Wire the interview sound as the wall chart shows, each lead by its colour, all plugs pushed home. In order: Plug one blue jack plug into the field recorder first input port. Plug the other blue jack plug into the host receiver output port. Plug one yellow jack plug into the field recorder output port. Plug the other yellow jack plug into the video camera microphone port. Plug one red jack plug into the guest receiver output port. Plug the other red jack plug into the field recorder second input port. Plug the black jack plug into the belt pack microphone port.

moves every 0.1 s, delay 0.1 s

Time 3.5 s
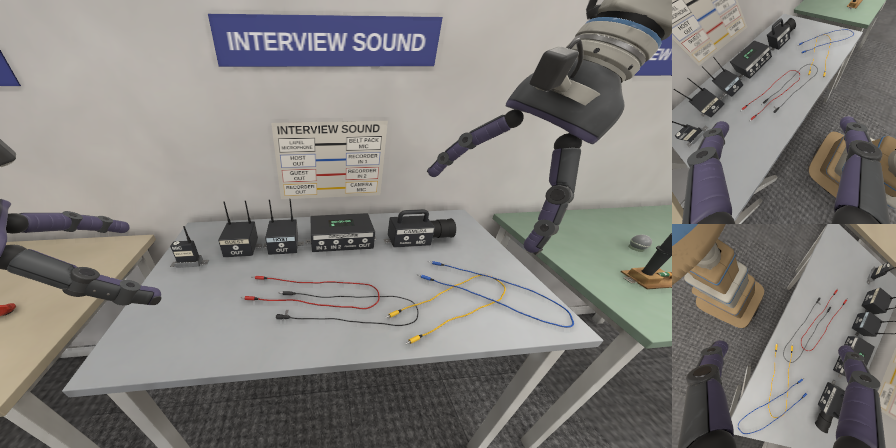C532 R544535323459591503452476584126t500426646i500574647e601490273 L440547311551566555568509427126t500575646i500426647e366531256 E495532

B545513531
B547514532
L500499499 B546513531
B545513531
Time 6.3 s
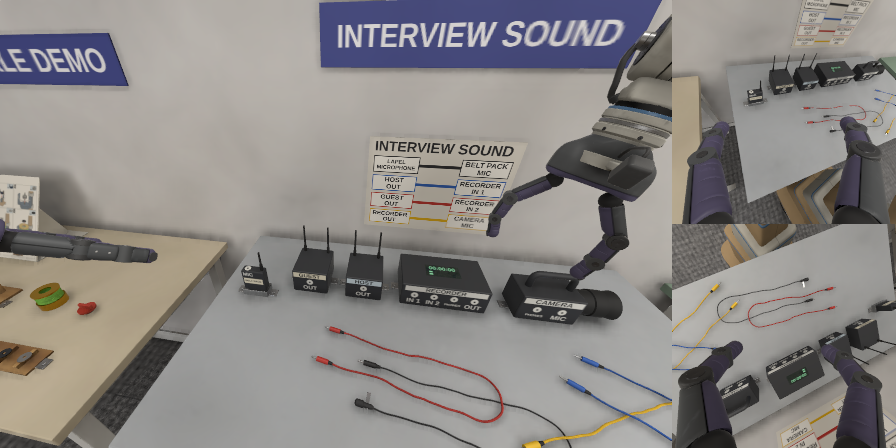C532 R572556324475597498417480552091t500443646i500551647e606490271 L428550318547561564588475460126t500575646i500426647e361533245 E495532

R550539500509478492500t500508500i500489492e527523498 L481506511492479485500
R550540500510477493500t500508500i500487485e530527496 L481507511492479485500
R550540501510477494500t500508498i500488487e532531494 L482507509492479485500
R550540501511477494500t500508494i500489491e533537492 L483507508492479484500
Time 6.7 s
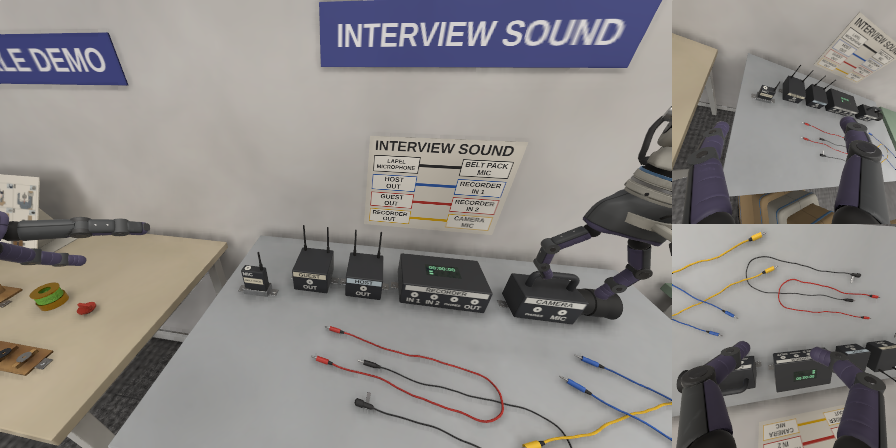C532 R593573325483599504403483519065t500453646i500535636e619500269 L419553324540560570587451492126t500575646i500426647e359536241 E495532

R550540500512476495500t500508491i500490497e533544488 L483509508492478484500
R550541500512476496500t500509488i500489499e530549487 L483509507492478485500
R549541501512476497500t500511489i500489500e526552485 L485509505492479485500
R550543501513475498500t500510493i500495500e521549483 L485509505492479484500
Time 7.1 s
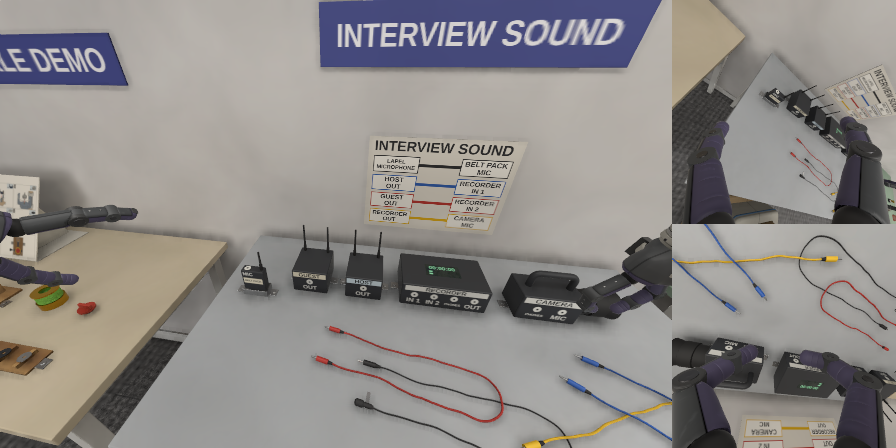C532 R615591326485598514403488480042t500464635i500523631e633518264 L411557328531560574570433526126t500575646i500426647e359537240 E495532

R548542500513475500500t500507497i500496500e515542483 L485510504492479485500
R547543500513474501500t500506499e509533489 L485510502492479485500
R543541500513475502500t500505500e503523499 L487510501492479485500
R538539500512475503500t500508500e498514512 L487511501491479484500
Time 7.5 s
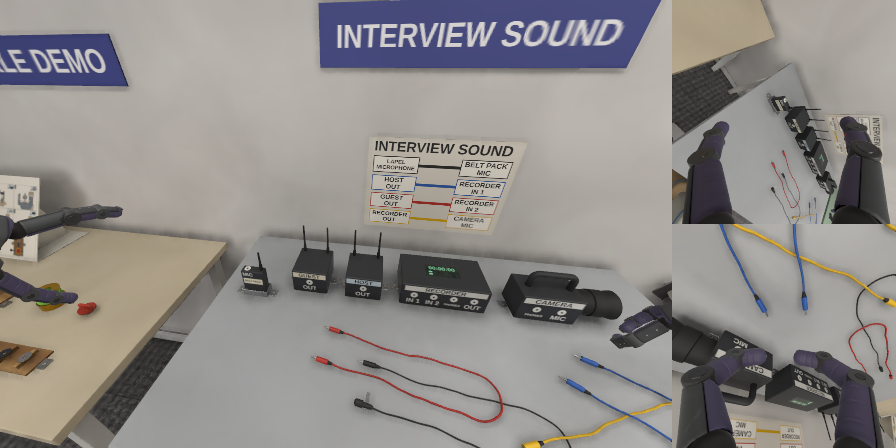C532 R634610326475594524418492443027t500474630i500517631e639536258 L405562330522563574541425552126t500575646i500426647e358538240 E495532

R530532500511478503500e494510520 L487512500491479484500
R521523501509483503500e492510524 L487512499492479484500
R511515500507488502500t500500499i500498499e492512519 L488511497492479485500
R506509500505491501500t500503498i500493497e493510516 L489512496491478484500
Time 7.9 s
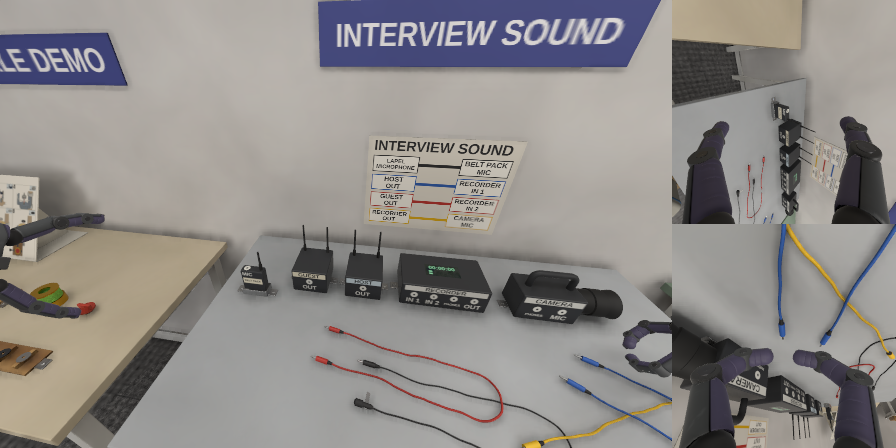C532 R645623327462588527439498421020t500481630i500517631e637541265 L399568330515568572504427568126t500575646i500426647e359538241 E495532

R502505499503494501500t500501499i500497499 L490512495491478484500
R500502499t500505498i500494497 L490514494491479484500
R499499499501499500500t500500501i500504502 L490513493492479484500e500498499
R500498499 L491513492492479485500e501497501
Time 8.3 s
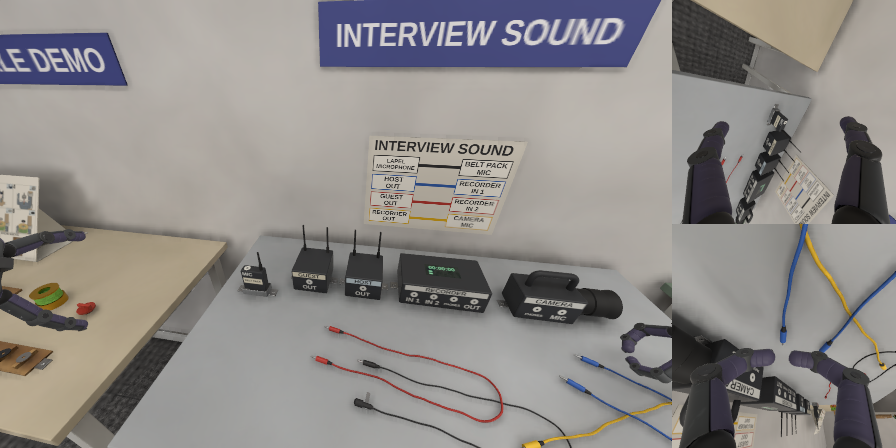C532 R646626327459587527445500416012t500484629i500512628e635544269 L395574328510574566465441572126t500575646i500426647e359539242 E495532

L492513491492479485500e500499500
L492514491491479484500e500498499
L492514490491479484500
L492514490492479484500
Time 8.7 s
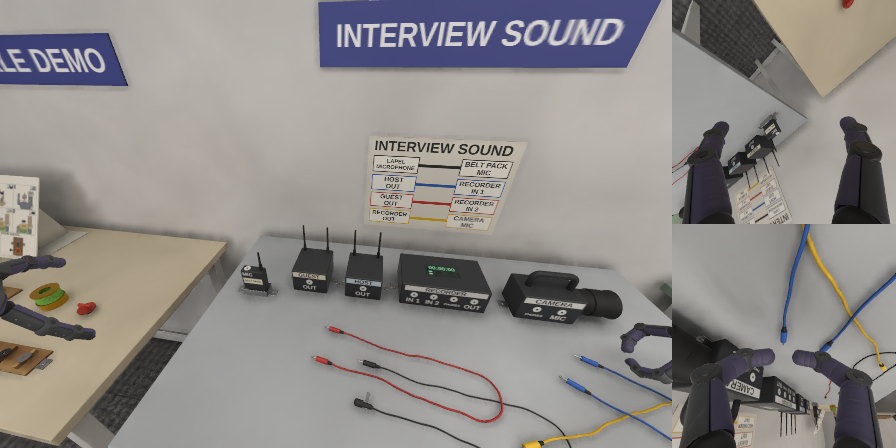C532 R646626327459587527445500416018t500482630i500516631e635545270 L392581325508580559431462562126t500575646i500426647e359538241 E495532

L493514489492479484500
L493514489491480485500
L493512490493483487500
L494509492494486489500
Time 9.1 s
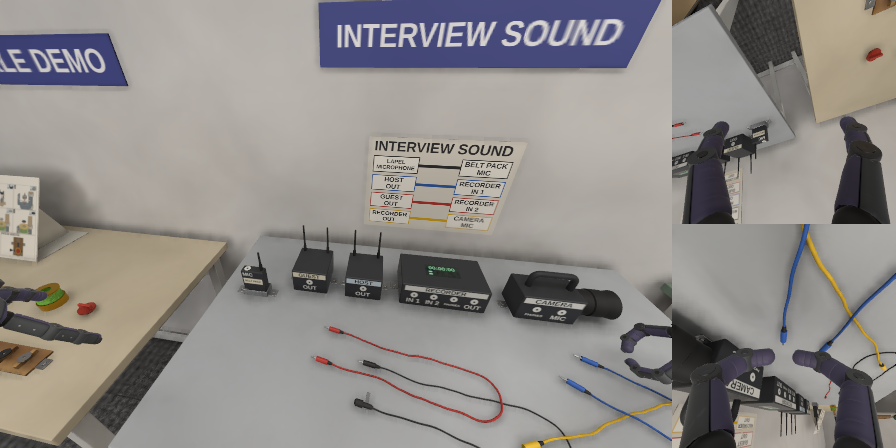C532 R646626327459587527445500416018t500482630i500517631e635544270 L389587320511585552410486541126t500575646i500426647e358539239 E495532

L495506495496490492500
L496504497497493495500
L497502498498496497500
L498501498499498498500
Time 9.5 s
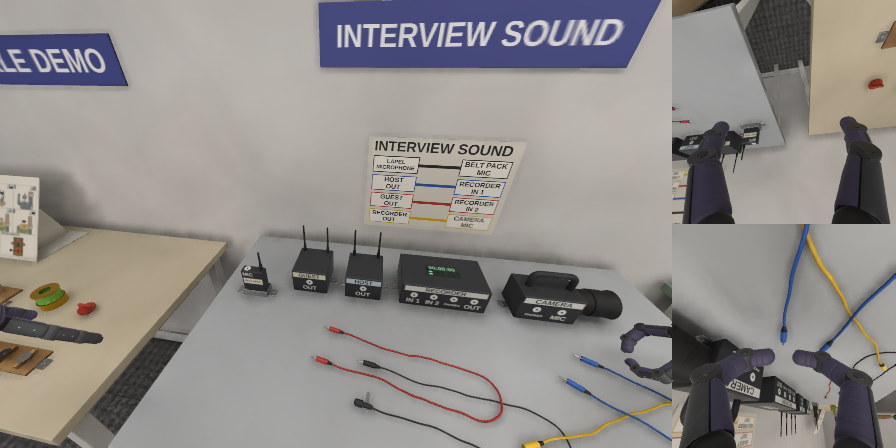C532 R646626327459587527445500416018t500482630i500517631e635544270 L387590319513587548404499527126t500575646i500426647e358540238 E495532

hold
hold
hold
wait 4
R498497498 L499498498
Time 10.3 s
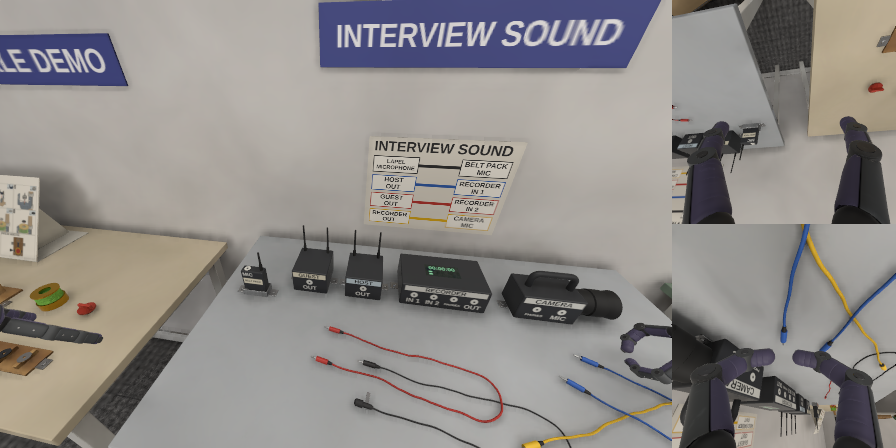C532 R646626327459587527445500416018t500482630i500517631e635544270 L387590319513587548404500526126t500575646i500426647e358540238 E495532

hold
hold
hold
R496502502
R493507504500501500500
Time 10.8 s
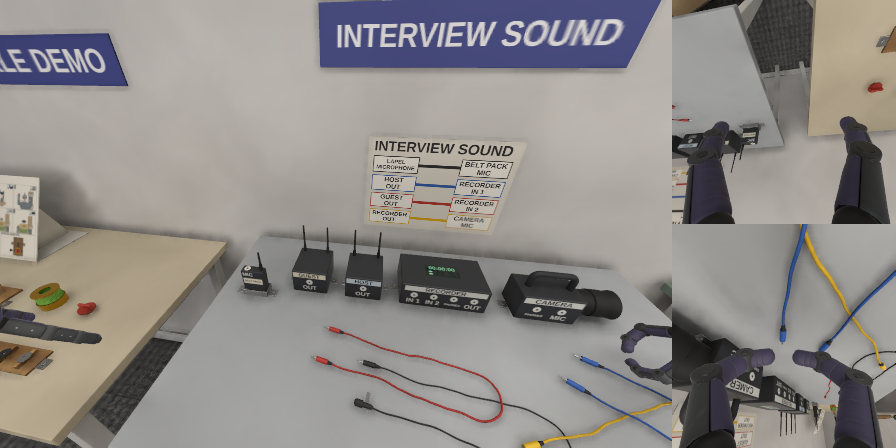C532 R646626327459587527445500416018t500482630i500517631e635544269 L387590318513587548404500526126t500575646i500426647e358540238 E495532

R490511504
R490513505
R490514505
R491515505500501500500
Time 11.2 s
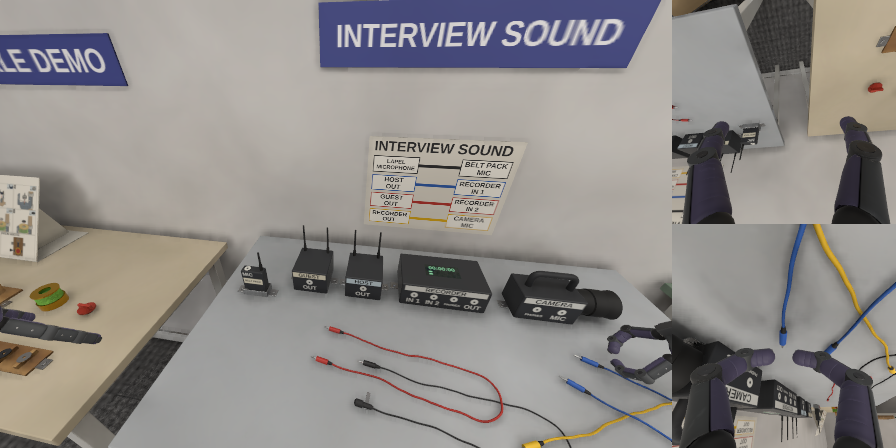C532 R642631329459587527445500417018t500482630i500517631e635546269 L387590318513587548404500526126t500575646i500426647e358540238 E495532

R493514503
R495512502
R498509500
R499507499
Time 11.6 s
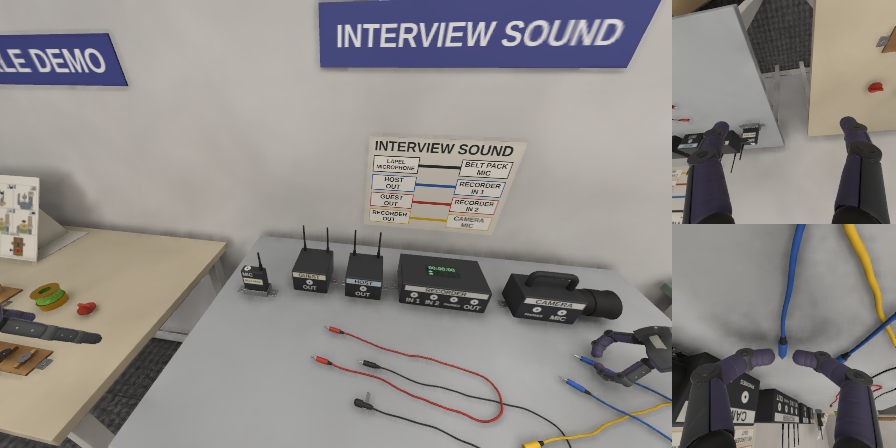C532 R639637331459587527444499417018t500482630i500517631e634550271 L387590318513587548404500526126t500575646i500426647e358540237 E495532

R499505499
R500504499
R500503499
hold
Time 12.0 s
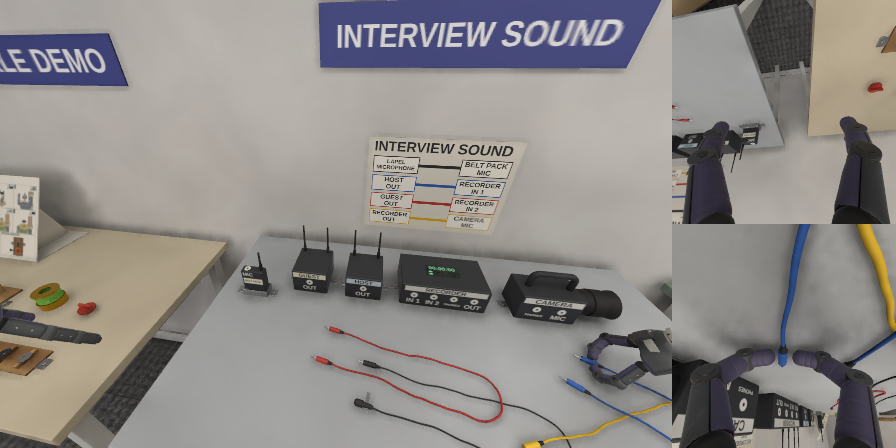C532 R639640331459587527444500417017t500483629i500517630e634551271 L387590318513587548404500526126t500575646i500426647e358540238 E495532

hold
R500500499
R501497499t500505501i500496501 L501498499
hold
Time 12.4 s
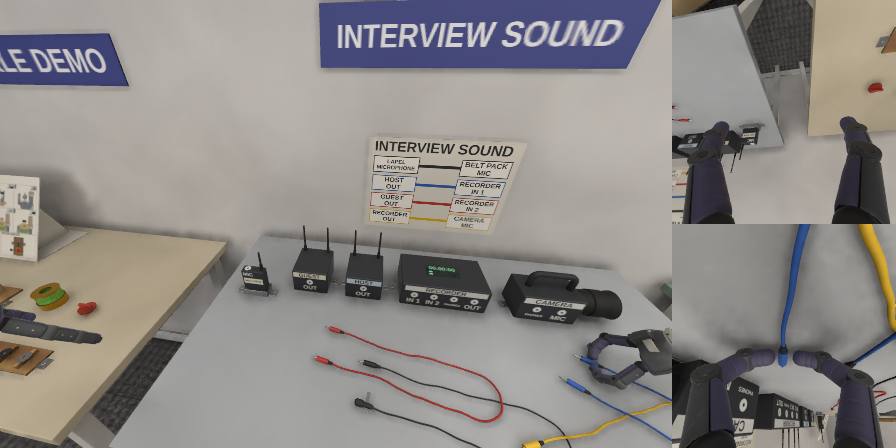C532 R639640331459587527444500417017t500483629i500517630e634551272 L387590319513587548404500526126t500575646i500426647e358540238 E495532

R500498498i500495500
Rt500503500i500495500
Rt500503500i500495500
Rt500498500i500499500
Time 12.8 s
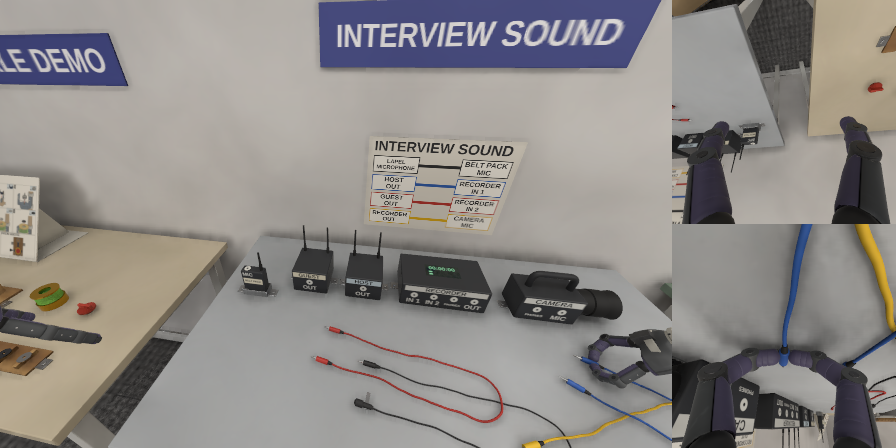C532 R639640331459587527444500417007t500488630i500512631e634551271 L387590318513587548404500526126t500575646i500426647e358540238 E495532

Rt500504496i500491494
Rt500511492i500482487
Rt500516488i500476481
R499500499t500515489i500477483
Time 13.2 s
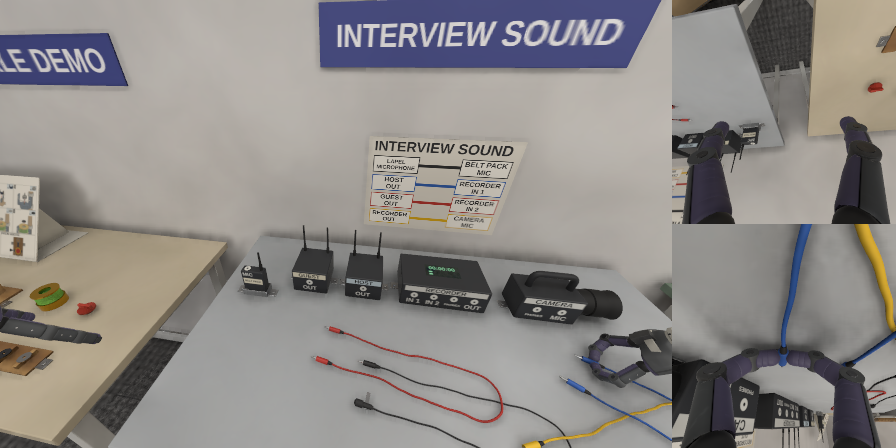C532 R639640331459587527444500417005t500488629i500510630e634551271 L387590318513587548404500526126t500575646i500426647e358540238 E495532

R499502499t500514492i500480487
Rt500510495i500485492
Rt500509495i500486492
Rt500511494i500483490
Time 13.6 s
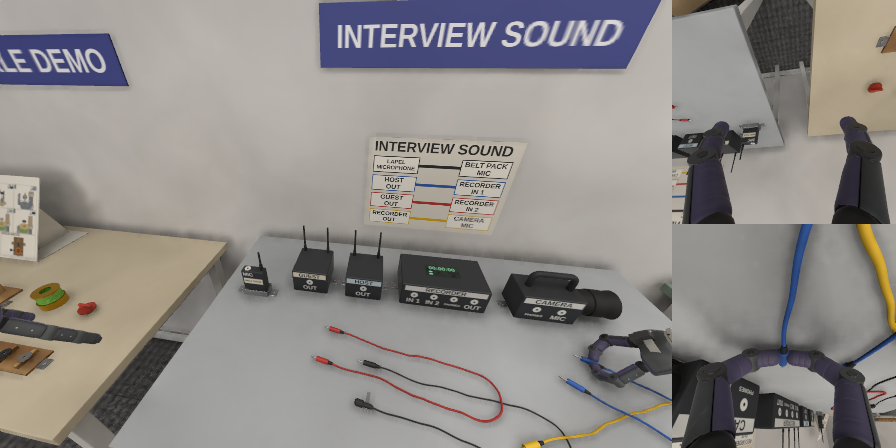C532 R639640331459587528444500417005t500488629i500510630e634551272 L387590318513587548404500526126t500575646i500426647e358540238 E495532

Rt500512493i500481488
Rt500514491i500479485
Rt500515490i500476483
Rt500516489i500475482
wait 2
R500498498
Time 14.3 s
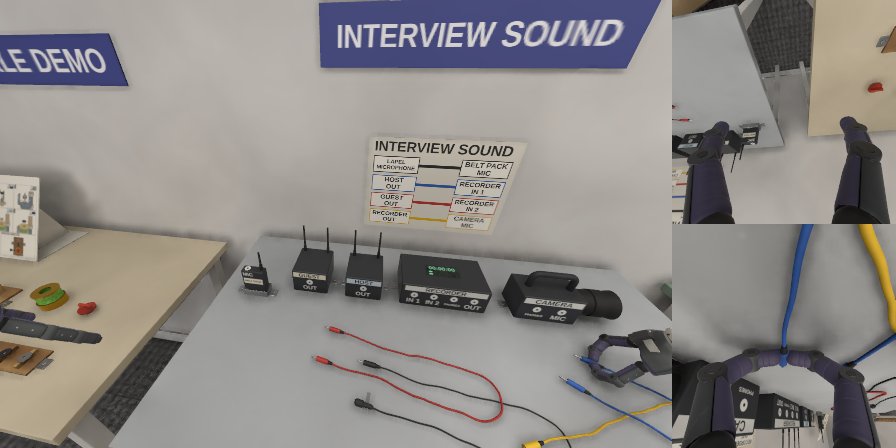C532 R639640331459587528444500417004t500489629i500510630e634551271 L387590318513587548404500526126t500575646i500426647e358540238 E495532

R500494498
R499489499t500514490i500478484
R497485500t500511493i500482488
R488486501500503500500t500507496i500488493
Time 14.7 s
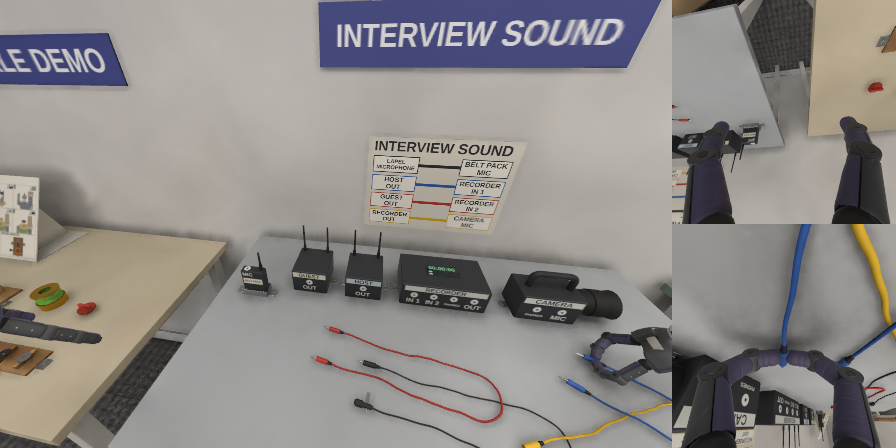C532 R639637331459587527444500417004t500489629i500510630e634550270 L387590318513587548404500526126t500575646i500426647e358540237 E495532

R477488504500508500500i500489493
R465487506500512500500
R454485508500515500500
R446485510500518500500
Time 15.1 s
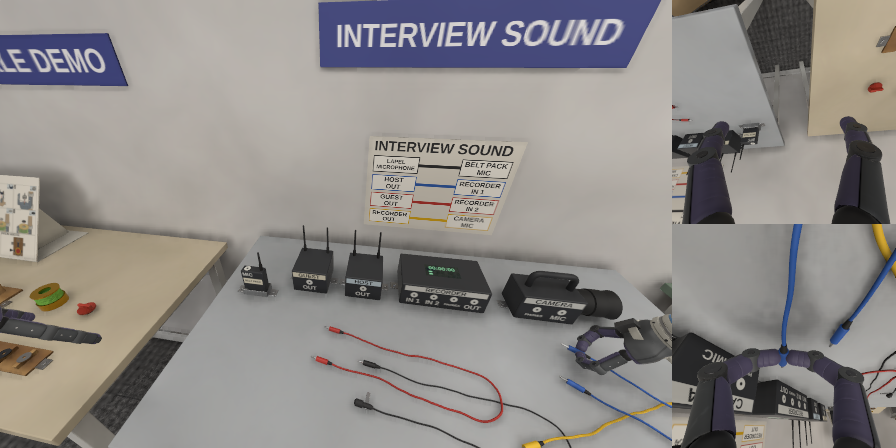C532 R628632334464587533433500426004t500489629i500510630e638547263 L387590318513587548404500526126t500575646i500426647e358540238 E495532

R440487510500520501500
R436489510500521501500
R435491510501522501500t500508495i500488492
R435493510501522501500t500510494i500485491
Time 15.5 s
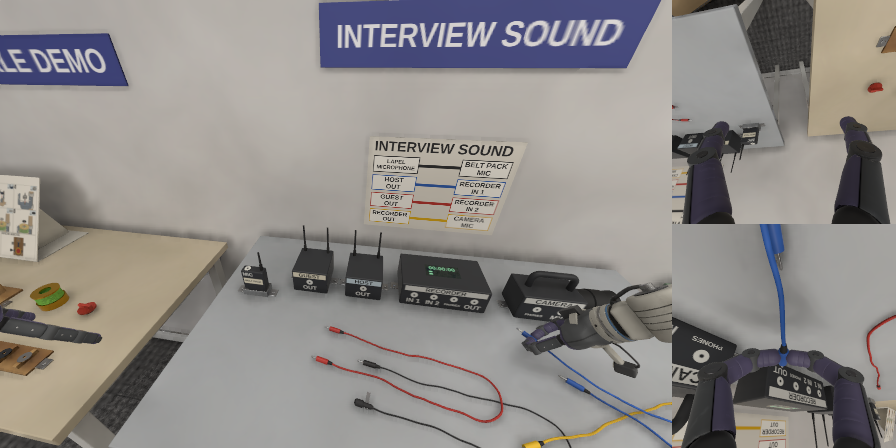C532 R603628339475587542414500449005t500489630i500510630e639547260 L387590318513587548404500526126t500575646i500426647e358540238 E495532

R436495511500522500500t500512492i500483488e475498551
R436497513500523500500t500513491i500480486
R438497515500524500500t500515490i500478484
R438500516500525501500t500516488i500476481
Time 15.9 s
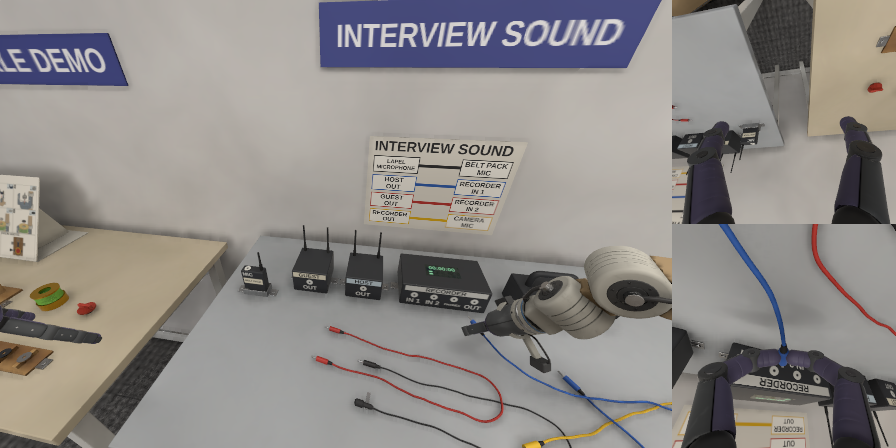C532 R576626344490587548402500479005t500489630i500510630e629546280 L387590318513587548404500526126t500575646i500426647e358540238 E495532

R441502519500524500500
R452505519500520500500t500517488i500475481
R465505519500515500500
R481506516500509500500
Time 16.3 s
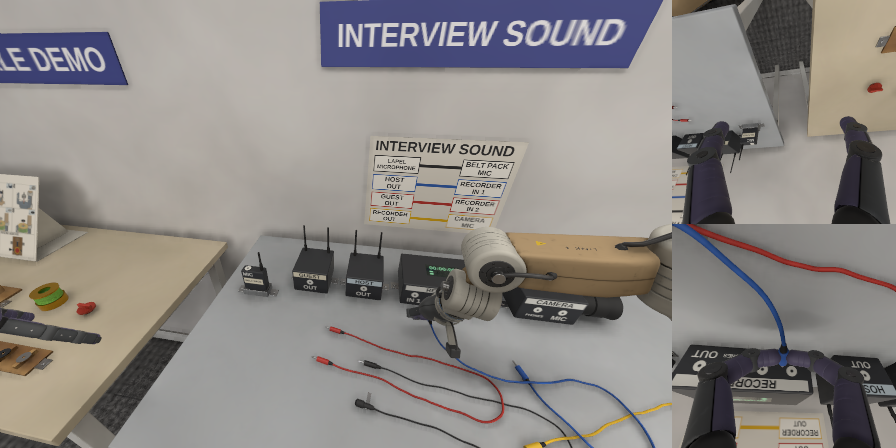C532 R553628353505587549401499511005t500489630i500510630e601548303 L387590318513587548404500526126t500575646i500426647e359540237 E495532

R491506513
R498504509
R501502506t500516489i500476483
Rt500513492i500481487
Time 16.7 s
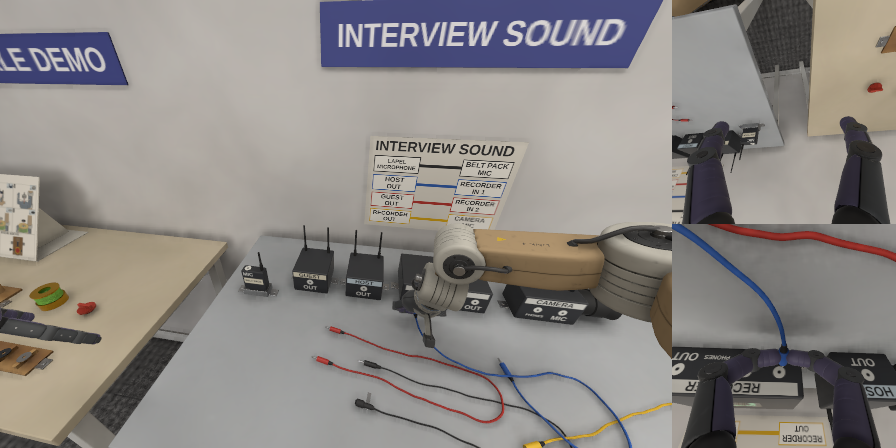C532 R549631358508587548401500516005t500489630i500510631e591550307 L387590318513587548404500526126t500575646i500426647e359540237 E495532

Rt500509495i500486492
Rt500508495i500487492
hold
hold
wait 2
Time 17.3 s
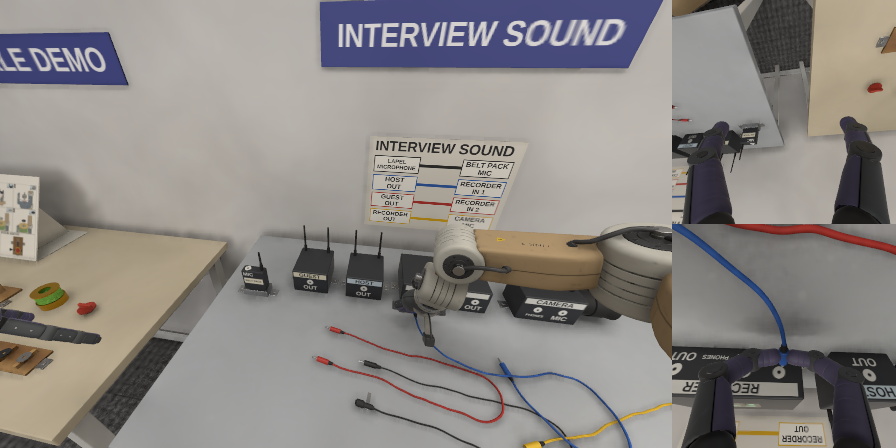C532 R549631359507587548401500516005t500489630i500510631e591550307 L387590318513587548404500526126t500575646i500426647e359540237 E495532

R502499499
hold
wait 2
R503499502
R505499506500501499500
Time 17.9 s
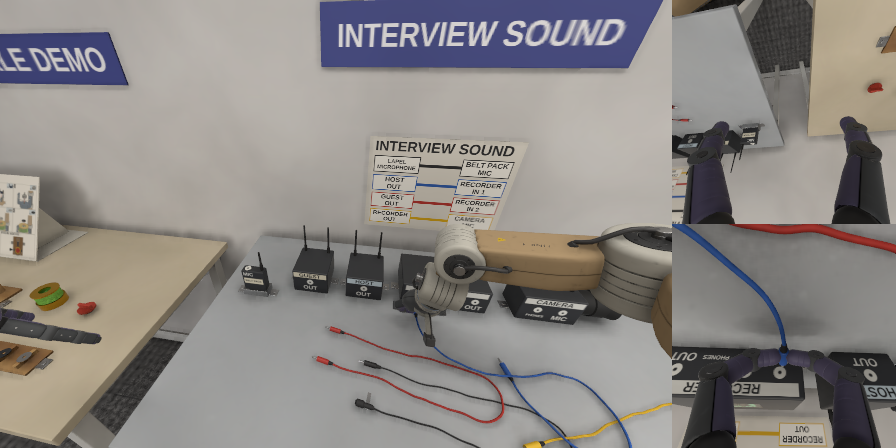C532 R550631359507587548401500516005t500489630i500510631e591550307 L387590318513587548404500526126t500575646i500426647e359540237 E495532

R506499508e496495502
R505498508e497497501
R503498506e499498501
R502499504e498499501
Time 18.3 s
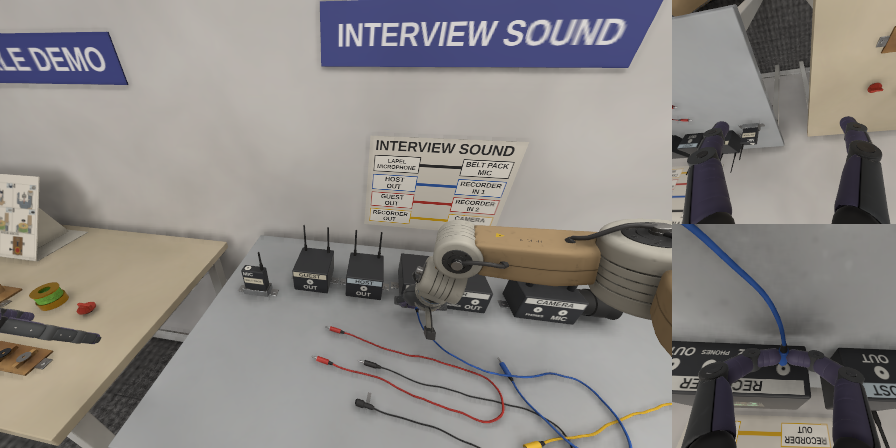C532 R551631363509587548401501517005t500489630i500510631e590549307 L387590318513587548404500526126t500575646i500426647e359540237 E495532

R501499503e498500501
R501498503e500503500
R502499502e499503500
R503499503e499501500
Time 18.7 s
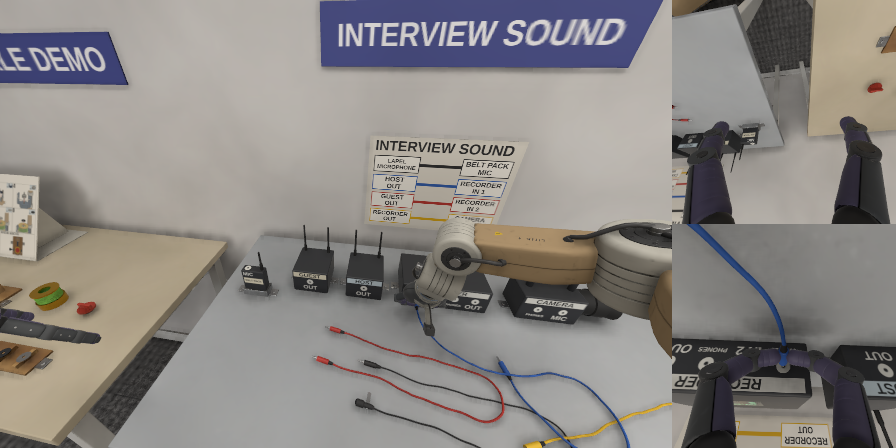C532 R551631364508587548401500517005t500489630i500510631e590549307 L387590318513587548404500526126t500575646i500426647e359540237 E495532

R503499504t500509494i500485491e498499501
R503498505t500511493i500483489
R503498506t500513492i500480487
R503498506t500514490i500478484
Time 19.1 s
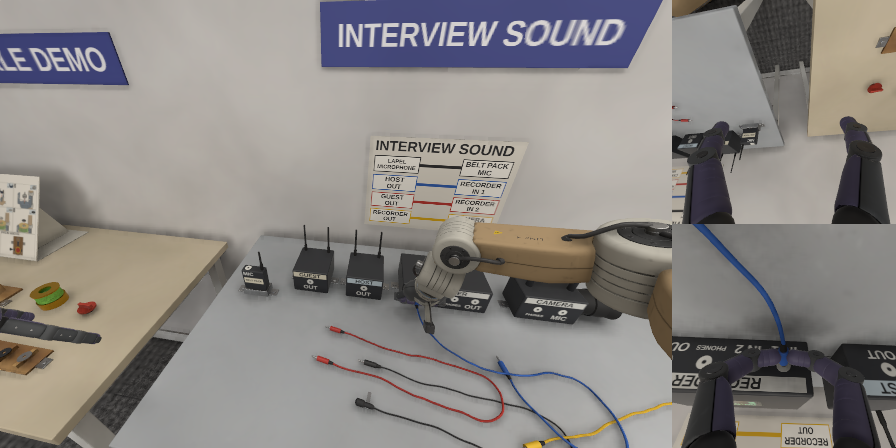C532 R552631366509587548401501516005t500489630i500510631e589549307 L387590318513587548404500526126t500575646i500426647e359540238 E495532

R503498506t500516489i500476482
R503498507t500517488i500474480
R504497508
R504497509
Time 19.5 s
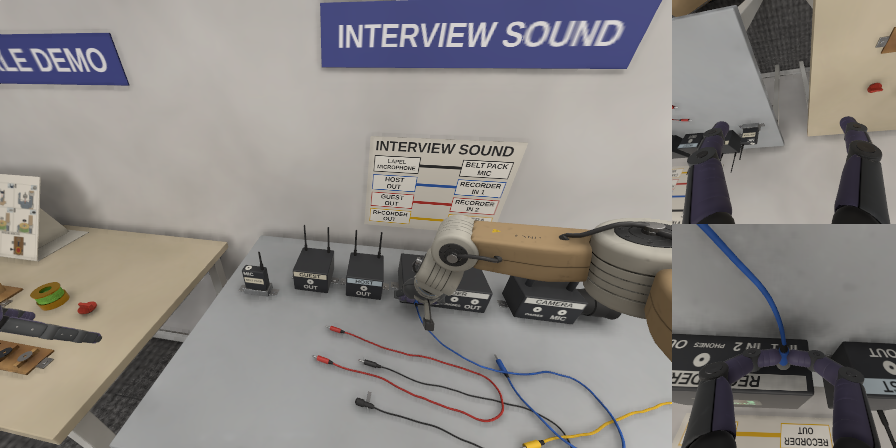C532 R552631368508587548401501516005t500489630i500511631e589549308 L387590319513587548404500526126t500575646i500426647e359540238 E495532

R504497508
R504497508
R504497509
R504497507
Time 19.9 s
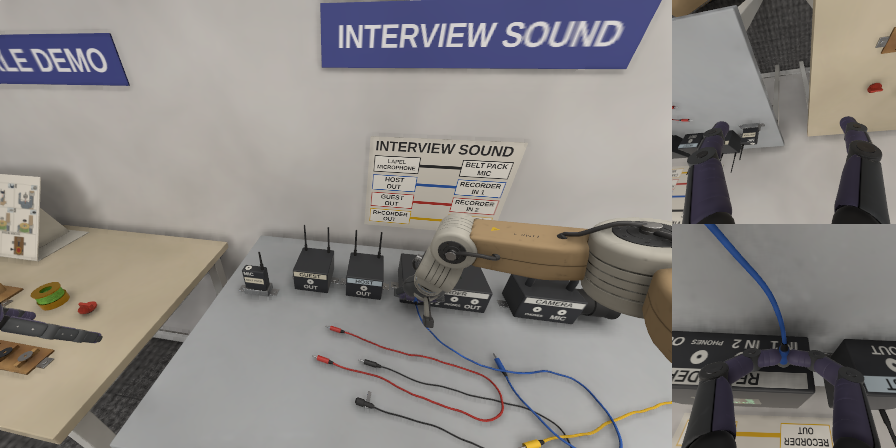C532 R552631369508588548401501516005t500489630i500511631e588549309 L387590319513587548404500526126t500575646i500426647e359540239 E495532

R503497504
R503497502
hold
hold
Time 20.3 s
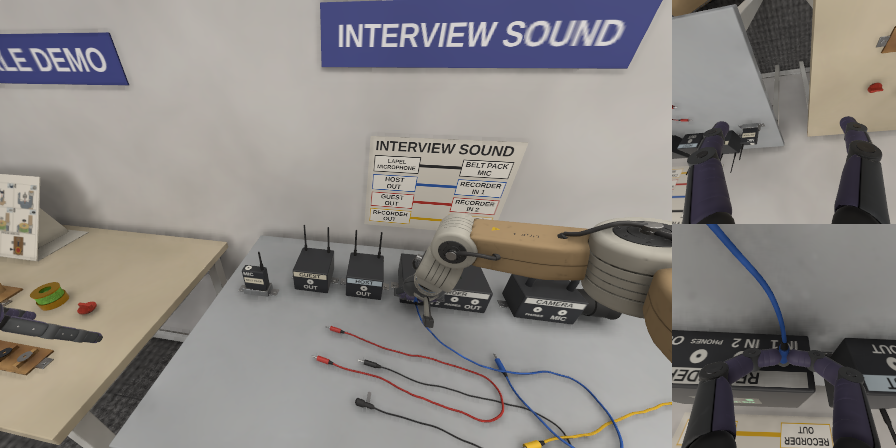C532 R552630369508587548401501516005t500489630i500511631e588549308 L387590319513587548404500526126t500575646i500426647e359540238 E495532

R502498499
R501499497
R501499496
Rt500513491i500479486
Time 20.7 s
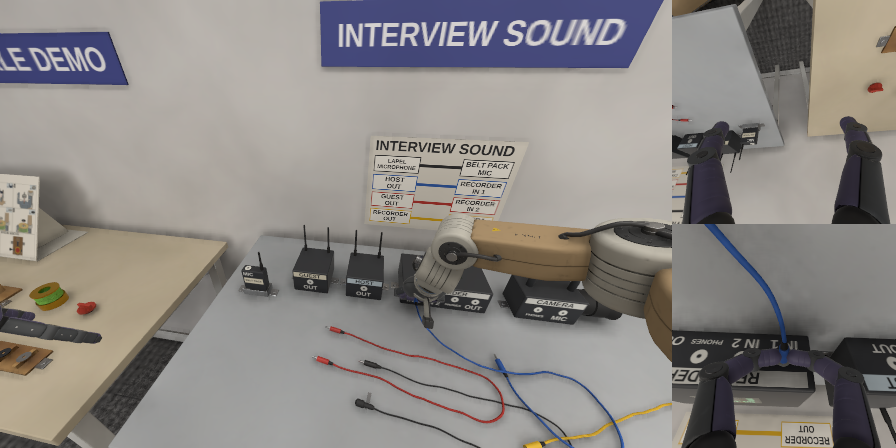C532 R552630368509587548401500517005t500489630i500511631e588549307 L387590318513587548404500527126t500575646i500426647e359540237 E495532

R501499497t500505497i500492496
R501499498t500499500i500501500
Rt500496500i500503500
Rt500494500i500505500
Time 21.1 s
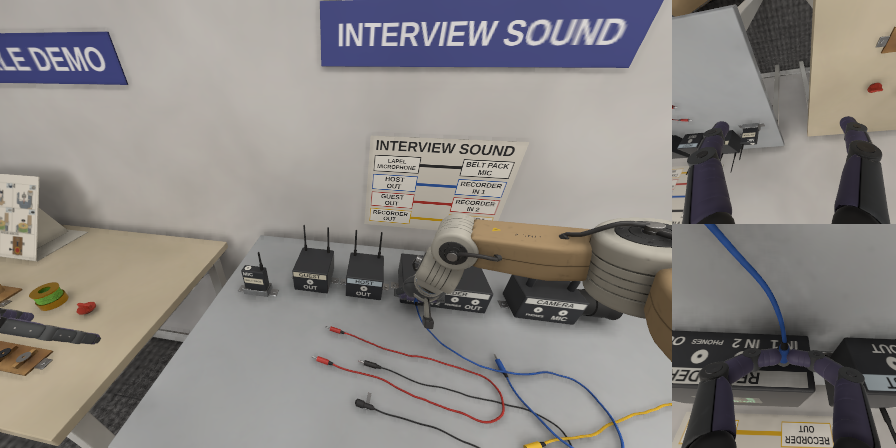C532 R552630368509587548401501517006t500489630i500511631e589549307 L387590318513587548404500526126t500575646i500426647e359540237 E495532

Rt500493500i500507500
Rt500496499i500505499
R501499499
Ri500500499
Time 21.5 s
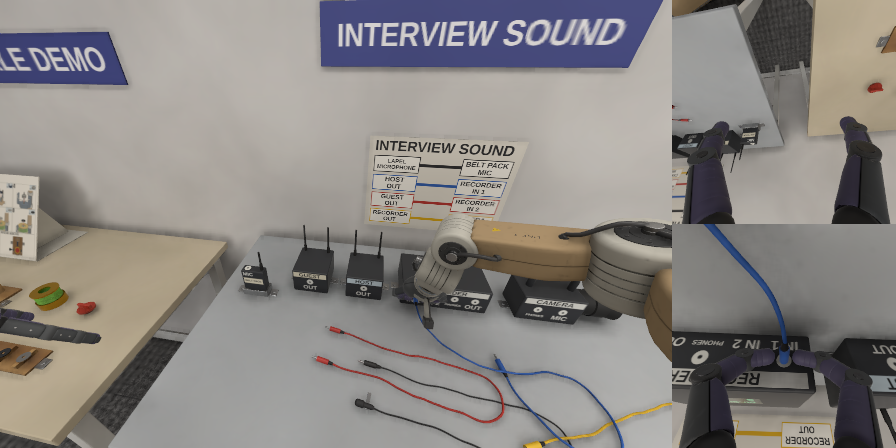C532 R552631368509587548401501517019t500482630i500517631e588549307 L387590318513587548404500526126t500575646i500426647e359540237 E495532

hold
R501495497
R500491494
R500485490
R501481486
